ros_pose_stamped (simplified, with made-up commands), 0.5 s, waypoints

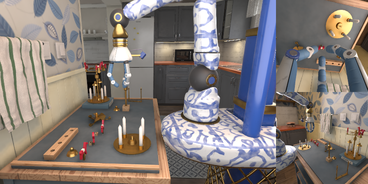R 393 -7 1055, 0 2 -100, 39 92 1, 22, tips 0 -19 146, 17 10 147, -17 10 146. Camera 321 668 1191, 1 -97 -25, -100 -1 -1
pose: {position: {x: 0.3933, y: -0.0071, z: 1.0551}, orientation: {x: -0.199, y: -0.980, z: -0.008, w: 0.004}}
gripper: {position: 0.0224}
thumb: {thumb_x: 0.0000, thumb_y: -0.0190, thumb_z: 0.1464}
index: {index_x: 0.0168, index_y: 0.0097, index_z: 0.1467}
middle: {middle_x: -0.0166, middle_y: 0.0096, middle_z: 0.1462}

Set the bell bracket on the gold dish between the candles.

pose: {position: {x: 0.3935, y: -0.2056, z: 1.0687}, orientation: {x: -0.168, y: -0.986, z: -0.002, w: 0.000}}
gripper: {position: 0.0225}
thumb: {thumb_x: 0.0000, thumb_y: -0.0185, thumb_z: 0.1464}
index: {index_x: 0.0166, index_y: 0.0096, index_z: 0.1468}
middle: {middle_x: -0.0169, middle_y: 0.0099, middle_z: 0.1464}
